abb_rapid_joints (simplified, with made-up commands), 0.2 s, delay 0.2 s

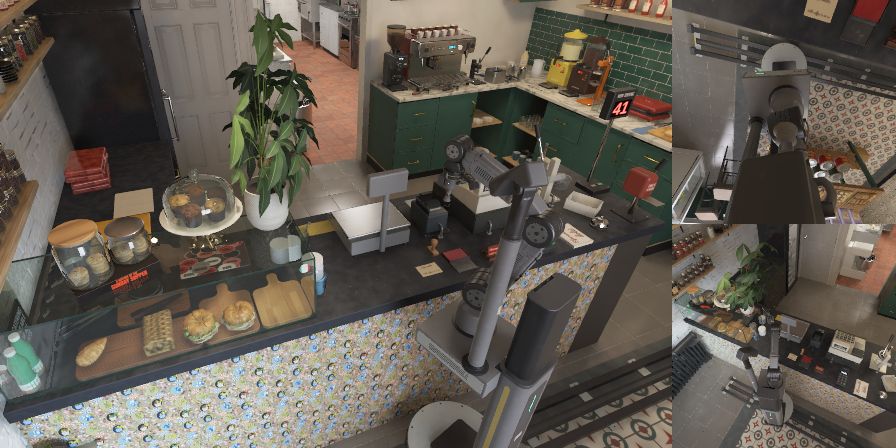R joints -15 -27 -7 97 -4 106 -3, 270 4 476, 6 1 -100, 19 -98 1, 40. Torso joints 582. Base. Camera -511 1090 1256, 65 -50 -57, -61 -79 0
MoveAbsJ [-15.2,-27.3,-7.2,97.4,-3.7,106.5,-3.3], v10, fine, tool0;
g_MoveTo 40.0;
Set_torso [582.0];
Set_base [0.0,0.0,0.0];

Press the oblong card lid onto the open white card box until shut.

MoveAbsJ [-15.2,-27.2,-7.2,97.3,-3.7,106.4,-3.3], v20, fine, tool0;
Set_base [-4.4,-14.7,-0.4];
